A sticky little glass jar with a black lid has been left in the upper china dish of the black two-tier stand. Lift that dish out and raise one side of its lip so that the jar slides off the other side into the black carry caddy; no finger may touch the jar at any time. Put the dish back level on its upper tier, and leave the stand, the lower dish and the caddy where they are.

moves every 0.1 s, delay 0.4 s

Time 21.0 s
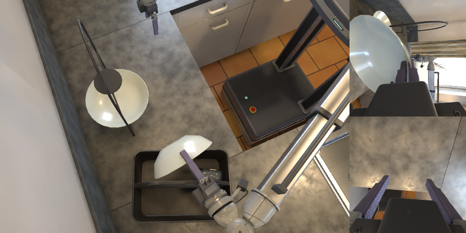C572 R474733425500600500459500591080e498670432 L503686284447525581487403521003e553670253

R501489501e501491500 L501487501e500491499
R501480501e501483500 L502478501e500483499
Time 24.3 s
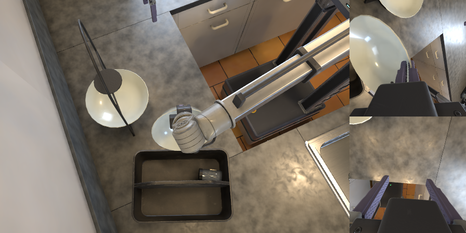C572 R474712425500600500459500591080e498649432 L503703325498585552497448585003e526649308

L497507523484512502500
L496505523485511503500
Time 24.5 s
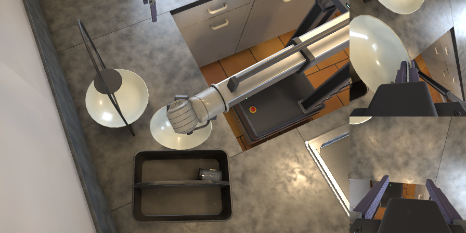C572 R474712425500600500459500591080e498649432 L502706330501590543504457590003e524649318

L496503524485512505500
L496502523485512505500
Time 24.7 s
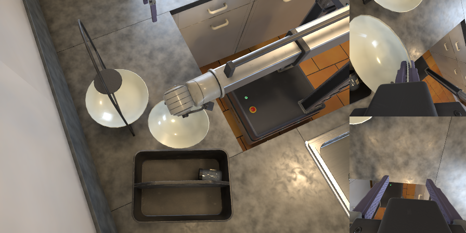C572 R474712425500600500459500591080e498649432 L502708334503594535510465593003e523649323

L495499523485511505500
L494498523485511506500
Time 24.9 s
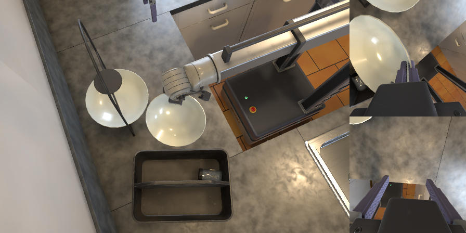C572 R474712425500600500459500591080e498649432 L501711338504597524519476595003e522649333

L493496522485512507500
L491494522486512508500
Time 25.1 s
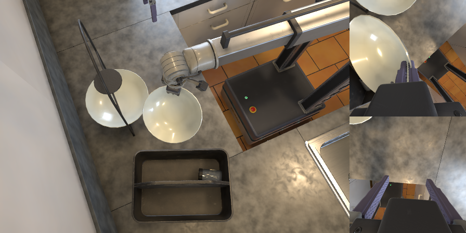C572 R474712425500600500459500591080e498649432 L500712345502599510530490595003e523649349

L489492521486511508500
L487490520486512508500
